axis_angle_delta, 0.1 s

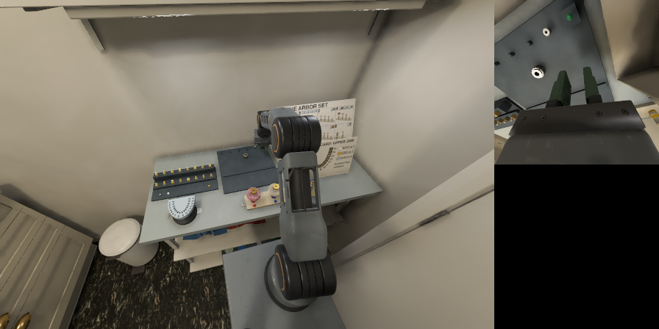R 617 -88 85, 14 -4 -99, -27 -96 0, 24. Base. Camera 16 147 664, 65 -16 -75, -24 -97 0

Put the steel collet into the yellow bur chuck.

position: 4.5 1.1 -1.4; rotation: -0.05 -0.21 0.98 9.2
